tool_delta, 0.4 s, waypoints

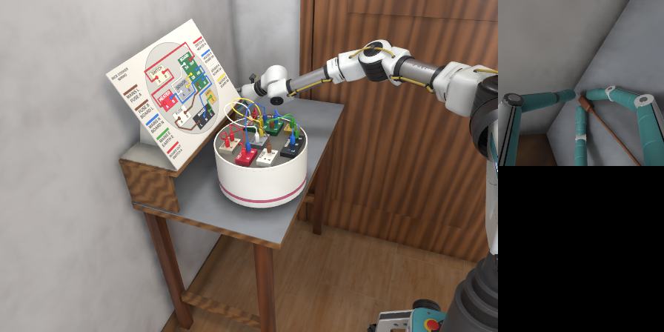R -161 797 1390, -76 58 29, 54 81 -21, 18, tips 0 -16 199, 13 8 199, -13 8 199. Base. Camera 1553, -4 61 79, 100 7 0

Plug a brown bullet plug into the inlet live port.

R500502502500500500488t500506499i493496499m508495499 B500500500
